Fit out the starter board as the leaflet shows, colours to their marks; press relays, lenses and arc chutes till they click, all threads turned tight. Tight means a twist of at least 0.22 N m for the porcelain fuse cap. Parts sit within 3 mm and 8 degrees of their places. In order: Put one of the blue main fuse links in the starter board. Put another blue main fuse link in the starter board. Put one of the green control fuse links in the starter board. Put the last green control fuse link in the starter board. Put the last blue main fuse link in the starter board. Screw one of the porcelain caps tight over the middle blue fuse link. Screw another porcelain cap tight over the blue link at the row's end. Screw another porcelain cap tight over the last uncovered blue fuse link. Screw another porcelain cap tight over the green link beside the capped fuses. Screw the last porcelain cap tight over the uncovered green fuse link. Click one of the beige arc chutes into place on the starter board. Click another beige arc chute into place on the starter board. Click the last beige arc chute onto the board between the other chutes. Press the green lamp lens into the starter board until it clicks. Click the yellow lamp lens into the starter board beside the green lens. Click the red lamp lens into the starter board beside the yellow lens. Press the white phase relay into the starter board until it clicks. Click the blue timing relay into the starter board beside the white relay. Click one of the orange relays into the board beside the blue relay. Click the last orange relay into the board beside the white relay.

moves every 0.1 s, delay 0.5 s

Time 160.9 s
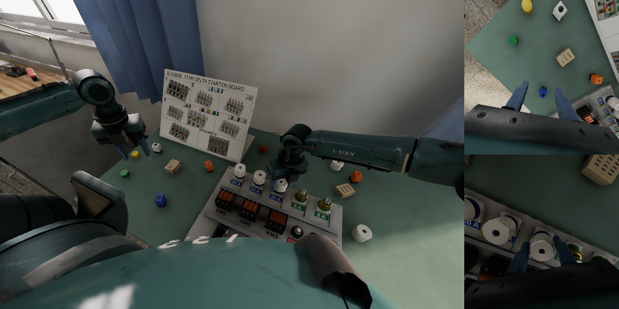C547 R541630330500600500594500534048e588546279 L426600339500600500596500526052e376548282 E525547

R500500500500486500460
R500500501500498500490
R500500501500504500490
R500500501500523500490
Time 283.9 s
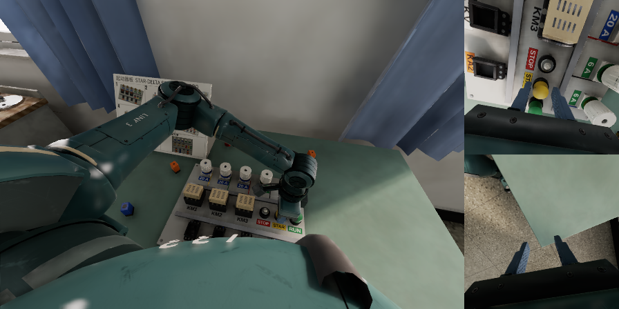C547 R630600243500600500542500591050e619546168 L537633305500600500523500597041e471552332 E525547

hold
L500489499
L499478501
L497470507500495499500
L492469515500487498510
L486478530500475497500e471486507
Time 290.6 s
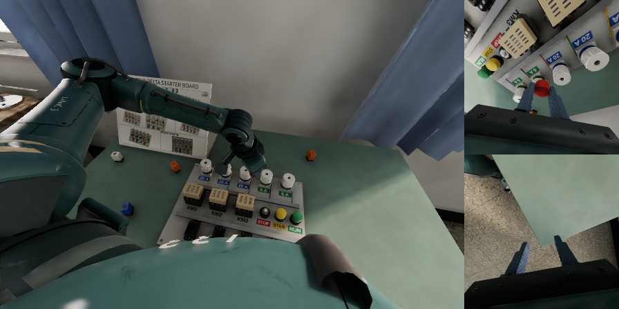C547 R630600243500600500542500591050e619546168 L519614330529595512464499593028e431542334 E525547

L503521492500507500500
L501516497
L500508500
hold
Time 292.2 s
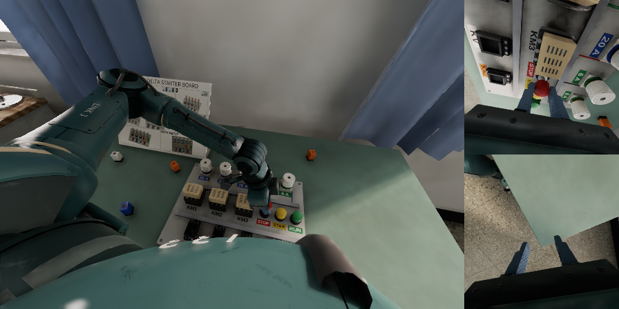C547 R630599243500600500542500591050e619547168 L527625308530595493523500597028e442547335 E525547

hold
hold
L500503500
L500506500
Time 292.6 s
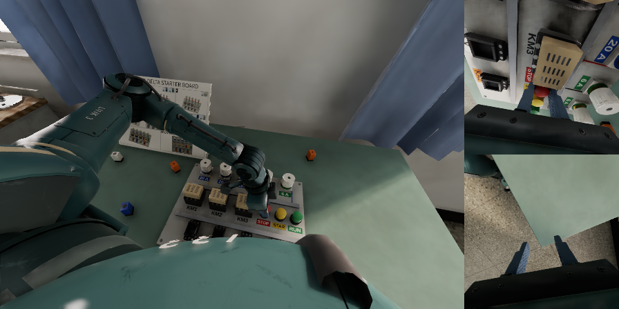C547 R630600243500600500542500591050e619547168 L526631308530595493523500597028e443550335 E525547

L499508500
L499509501
L499509501
hold
hold
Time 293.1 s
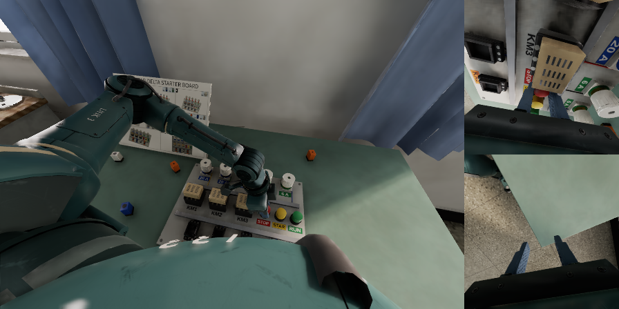C547 R630600243500600500542500591050e619547168 L527632308530595493523500597028e444550335 E525547

L499504501
L499501501
L499499501
L499498501
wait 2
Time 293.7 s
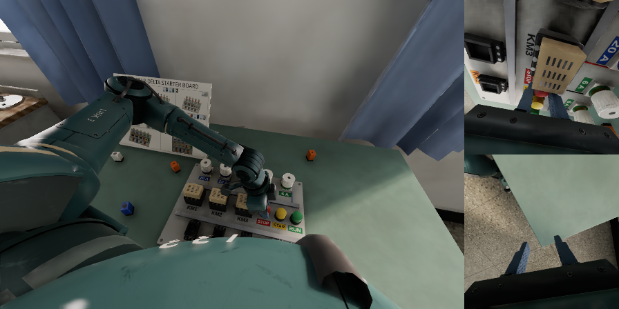C547 R630600243500600500542500591050e619547169 L527632308531595493523500597028e443551335 E525547

hold
L499499501501500500513
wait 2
L500500500
hold
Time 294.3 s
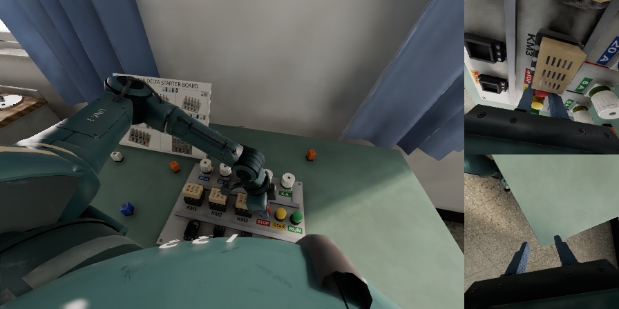C547 R630600243500600500542500591050e619547168 L526632308530595492523501597028e443551335 E525547

hold
hold
hold
L500490500
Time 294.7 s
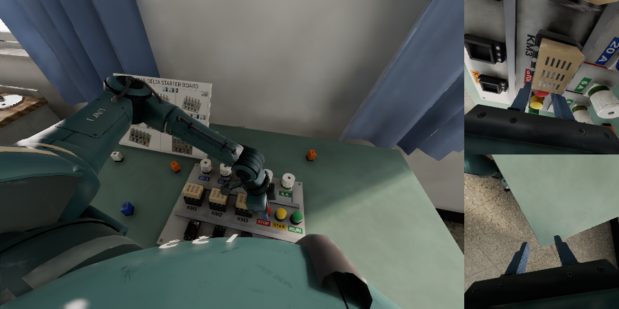C547 R630600243500600500542500591050e619547168 L526632308530595493523500597041e443551335 E525547

L499478500
L496466502500499501500
L489463504500496501509
L474471511500491501500e469479496
L458484517500486502500
L446494523500482504500
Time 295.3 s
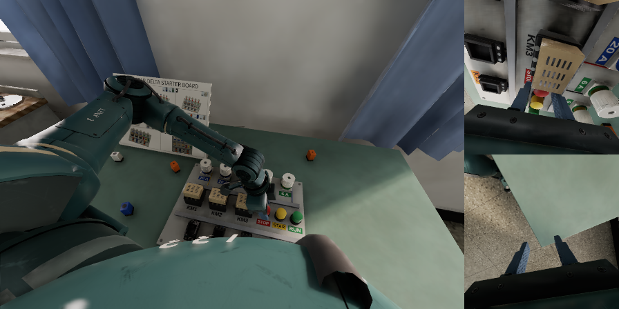C547 R630600243500600500542500591050e619547168 L526630308530595493523500597041e443550335 E525547

L440499525500479504500
L437501526499478504500
L437501526499478504500e442497465
L437501527499479504500e448497461
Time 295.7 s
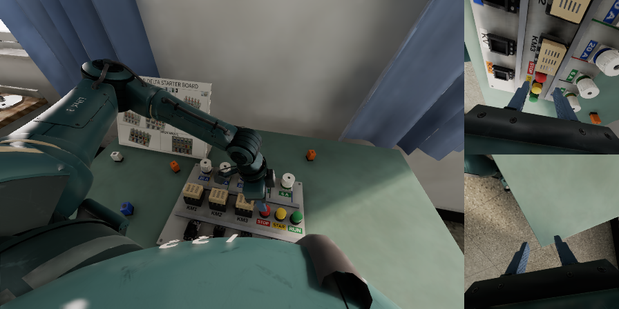C547 R630600243500600500542500591050e619547168 L521617310530595495517500599050e435542335 E525547

L438501526499479504500
L437502526498478504500
L437500526498479504500
L437500527498479504500
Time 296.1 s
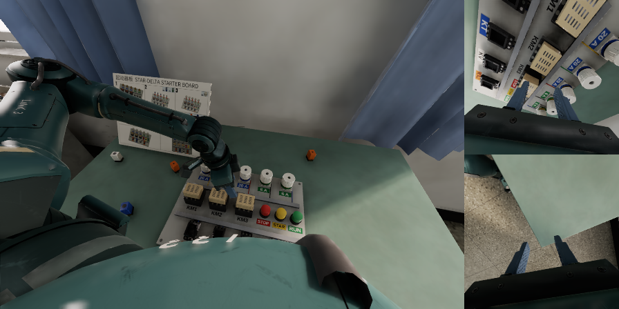C547 R630600243500600500542500591050e619547168 L497615321525597503488500599050e411540326 E525547

L437501526498478504500
L437501526498478503500
L437501526498479503500
L437500525497479503500
